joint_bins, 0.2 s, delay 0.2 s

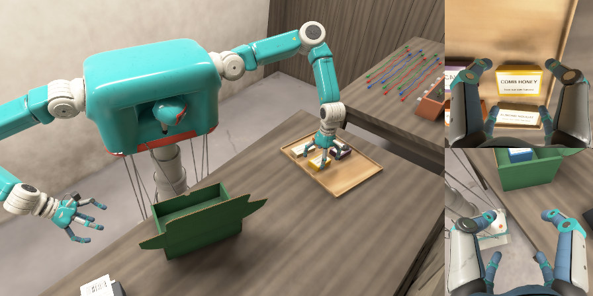R joints -10 80 -14 128 105 -45 76, 297 -295 871, 18 69 -71, 57 -65 -49, 91, tips 0 -52 123, 53 0 123, 0 53 123, -53 0 123. L joints 21 104 -54 108 -87 52 -18, 299 564 834, 1 1 -100, 85 -53 1, 105, tips 0 59 123, 60 0 123, 0 -59 123, -59 0 123. Torso joints 444. Base. Camera 954 -121 1676, -69 27 -67, 38 92 -2

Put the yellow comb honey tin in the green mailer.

128 128 128 128 128 128 127 185 128 128 128 128 128 128 128 128 128 128 128 128 127 125 127 126 125 127 130 213 128 128 128 128 128 128 128 128 128 128 128 128 128 128 128 128
